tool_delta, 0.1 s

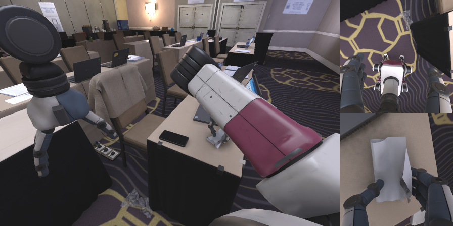R 261 494 527, 17 97 -18, 65 -24 -72, 49, tips 0 -35 145, 23 31 147, 0 31 147, -23 31 147. L -213 251 231, 0 100 0, 80 0 60, 126, tips 0 76 145, 23 -74 147, 0 -74 147, -23 -74 147. Camera 520, 0 55 83, 100 0 0

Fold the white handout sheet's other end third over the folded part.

R500498500488500500496t500503501i500499500m500499500r500499500 L500501500
